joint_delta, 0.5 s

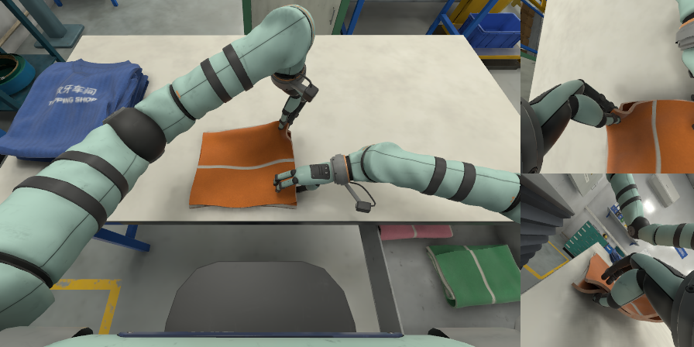R joints 45 64 -61 121 127 -30 -60, 357 -62 824, 0 51 -86, 0 86 51, 27, tips 12 19 104, 18 59 105, 4 59 105. L joints 78 12 -45 78 98 -124 65, 495 -59 895, -31 31 -90, -64 63 44, 1, tips 14 -27 106, 20 -41 105, 7 -41 107. Torso joints 199. Base. Head 0 53. Camera 158 -1 1298, 45 0 -89, 0 -100 0

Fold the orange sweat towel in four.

R499500500500501499500489t501506500i500493500m500493500 L500500500500500500500499t500475491i496510495m497508495 B500500500
